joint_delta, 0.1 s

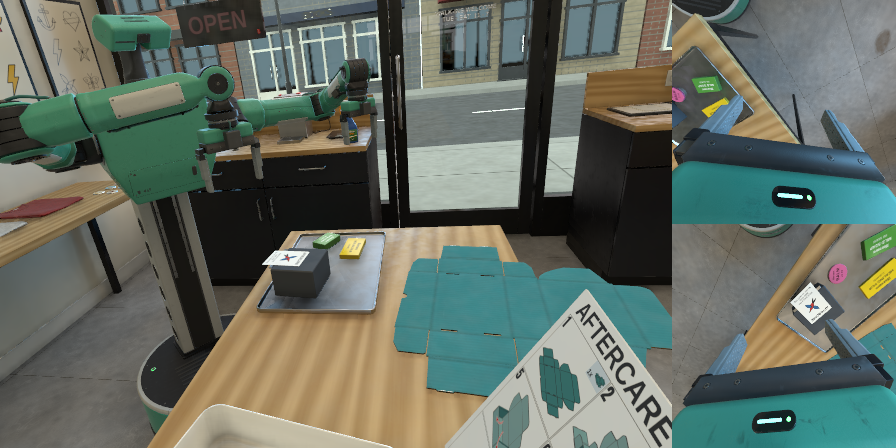R joints 102 13 -87 89 -79 96 -103, 562 35 298, 0 0 -100, 0 100 0, 110. L joints -53 83 73 114 94 -110 18, 388 563 278, 0 0 -100, 0 100 0, 110. Torso joints 623. Base. Camera 1408 -295 525, -76 53 -38, 61 79 -11

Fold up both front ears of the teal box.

R500499500500500500501500 L500499500499500500499500 B555479547
